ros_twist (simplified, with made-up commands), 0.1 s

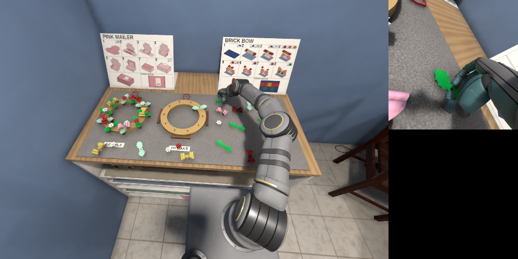R 690 38 856, 0 1 -100, 90 44 0, 6, tips 14 26 90, 15 52 91, 5 36 58. Base. Camera 13 163 1502, 58 3 -81, 6 -100 0

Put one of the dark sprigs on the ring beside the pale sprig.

twist: {linear: {x: 0.000, y: 0.000, z: 0.000}, angular: {x: 0.00, y: 0.00, z: 0.00}}
gripper: {position: 0.003}
thumb: {thumb_x: 0.000, thumb_y: 0.000, thumb_z: 0.000}
index: {index_x: 0.000, index_y: 0.000, index_z: 0.000}
middle: {middle_x: 0.000, middle_y: 0.000, middle_z: 0.000}
cmd_vel: {linear: {x: 0.000, y: 0.000}, angular: {z: 0.00}}
